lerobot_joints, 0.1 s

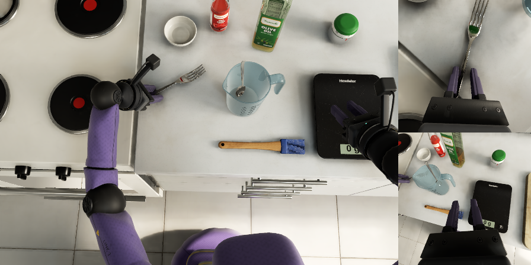R joints 92 65 -53 116 -103 78 -147, 429 -187 210, 72 24 -65, 31 -95 -1, 22. L joints 68 33 -33 55 72 -81 132, 525 208 15, 35 -45 -82, -79 -62 0, 22. Torso joints 332. Camera 187 84 915, 26 1 -97, 3 -100 0
{"right_j1.pos": 92.1, "right_j2.pos": 64.8, "right_j3.pos": -53.5, "right_j4.pos": 116.5, "right_j5.pos": -103.0, "right_j6.pos": 78.2, "right_j7.pos": -147.4, "right_grip.pos": 33, "left_j1.pos": 67.5, "left_j2.pos": 33.4, "left_j3.pos": -33.1, "left_j4.pos": 54.6, "left_j5.pos": 72.2, "left_j6.pos": -80.9, "left_j7.pos": 132.4, "left_grip.pos": 32, "t1.pos": 331.9}

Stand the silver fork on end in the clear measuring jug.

{"right_j1.pos": 92.1, "right_j2.pos": 64.8, "right_j3.pos": -53.5, "right_j4.pos": 116.5, "right_j5.pos": -103.0, "right_j6.pos": 78.2, "right_j7.pos": -147.4, "right_grip.pos": 33, "left_j1.pos": 67.5, "left_j2.pos": 33.4, "left_j3.pos": -33.1, "left_j4.pos": 54.7, "left_j5.pos": 72.2, "left_j6.pos": -81.0, "left_j7.pos": 132.5, "left_grip.pos": 0, "t1.pos": 332.0}
